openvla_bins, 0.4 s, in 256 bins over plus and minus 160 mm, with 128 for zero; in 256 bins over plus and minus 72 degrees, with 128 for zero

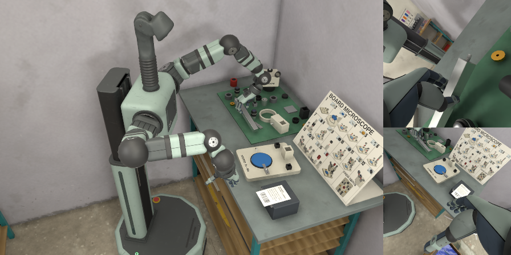R 96 187 1263, -43 59 69, 84 -3 54, 81, tips 13 -10 103, 18 89 104, 3 90 105, -11 90 102. L 266 -95 1885, 4 77 64, 96 -21 20, 19, tips 14 -24 104, 16 -55 105, 4 -55 106, -11 -54 102. Base. Camera 1209, -4 -77 -64

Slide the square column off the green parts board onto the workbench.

128 128 128 128 128 128 255 128 128 128 128 128 128 128 128 128 128 128 128 78 142 108 127 107 110 13 128 128 128 128 128 128 128 128 128 128 128 128 128 128 128
